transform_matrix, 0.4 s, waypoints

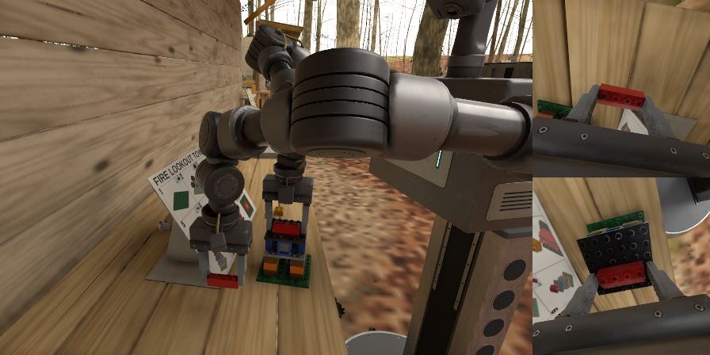R 414 -34 892, 0 0 -100, -93 37 0, 73. L 571 70 849, 0 0 -100, 95 -32 0, 63. Base. Camera 583 561 1237, -18 -92 -34, -98 19 1
right matrix: -0.371 -0.929 0.003 0.414 -0.929 0.371 -0.004 -0.034 0.003 -0.004 -1.000 0.892; gripper: 0.073
left matrix: 0.325 0.946 0.001 0.571 0.946 -0.325 -0.004 0.070 -0.003 0.002 -1.000 0.849; gripper: 0.063
base: 0.000 0.000 0.000

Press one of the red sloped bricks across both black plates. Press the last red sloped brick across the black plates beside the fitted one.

right matrix: -0.363 -0.932 0.001 0.412 -0.932 0.363 -0.004 -0.042 0.004 -0.003 -1.000 0.921
left matrix: 0.325 0.946 0.001 0.564 0.946 -0.325 -0.002 0.064 -0.002 0.001 -1.000 0.869; gripper: 0.053
